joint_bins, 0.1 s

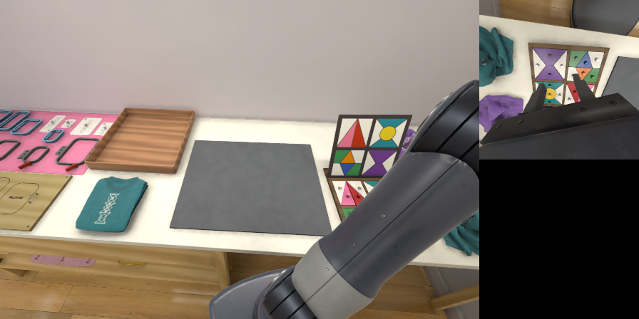R joints 72 32 81 0 66 -76, 202 -448 160, 0 -1 -100, -6 100 -1, 55. Torso joints 464. Base. Camera 17 130 690, 66 -19 -73, -28 -96 0

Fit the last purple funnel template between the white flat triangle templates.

126 125 127 128 132 130 129 128 128 128 128
